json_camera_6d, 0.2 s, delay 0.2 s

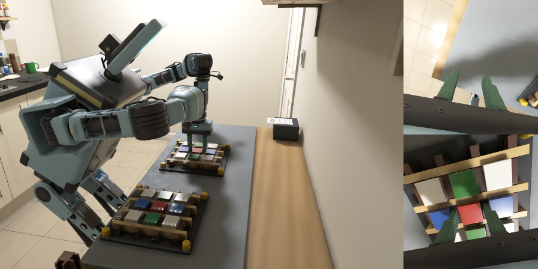R -17 59 1111, 0 92 39, -98 -8 19, 46. L 7 -148 1396, 0 92 39, 0 39 -92, 43. Base. Camera 1406, 0 -92 -39
{"right": {"position": [-0.017, 0.059, 1.111], "rotation": [-0.206, 0.383, -0.901, -0.978, -0.077, 0.191], "gripper": 0.046}, "left": {"position": [0.007, -0.148, 1.396], "rotation": [1.000, -0.002, 0.002, 0.003, 0.393, -0.919], "gripper": 0.043}, "base": [0.000, 0.000, 0.000]}

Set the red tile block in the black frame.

{"right": {"position": [-0.018, 0.038, 1.103], "rotation": [-0.206, 0.381, -0.901, -0.979, -0.077, 0.191], "gripper": 0.053}, "left": {"position": [0.007, -0.148, 1.396], "rotation": [1.000, -0.002, 0.003, 0.003, 0.393, -0.919], "gripper": 0.043}, "base": [0.000, 0.000, 0.000]}
